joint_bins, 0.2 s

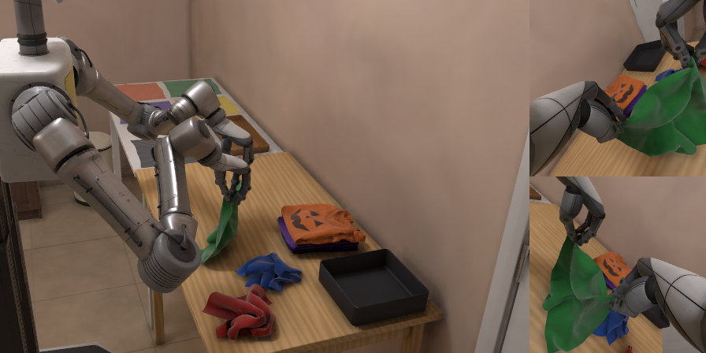R joints 36 41 -53 140 20 -96 63, 510 -104 988, 6 2 -100, 96 27 6, 0, tips 17 41 135, 25 53 135, 6 53 136, -11 51 132. L joints 36 32 -44 129 26 -93 45, 558 73 981, 2 -1 -100, -91 42 -2, 0, tips 18 -46 132, 25 -59 135, 7 -57 134, -11 -55 131. Torso joints 779. Base. Camera 229 -1492 1747, 23 87 -44, 97 -24 4

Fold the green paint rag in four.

138 122 131 125 132 120 131 0 128 128 128 128 128 128 128 128 128 128 128 128 130 131 135 135 128 118 135 0 128 128 128 128 128 128 128 128 128 128 128 128 128 128 128 128
